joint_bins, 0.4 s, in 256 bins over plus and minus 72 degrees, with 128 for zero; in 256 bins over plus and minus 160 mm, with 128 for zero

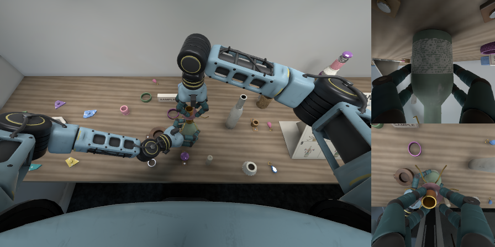R joints 71 20 -76 98 73 -99 163, 433 -20 228, 0 0 -100, 2 -100 0, 23, tips 20 -19 130, 19 19 131, -19 19 131, -19 -13 129. L joints 60 34 -118 102 -43 -35 23, 438 -19 76, 60 -67 -44, 74 67 -1, 66, tips 19 40 131, 19 -43 130, -19 -36 131, -19 34 131. Torso joints 781. Base. Head 0 60. Camera 118 -1 684, 50 0 -87, 0 -100 0

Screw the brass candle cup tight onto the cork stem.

128 128 128 128 128 128 128 71 128 130 128 128 126 127 128 128 128 128 130 128 128 128 128 128 128 128 128 117 128 128 128 128 129 127 128 128 128 128 128 128 128 128 128 128 128 128
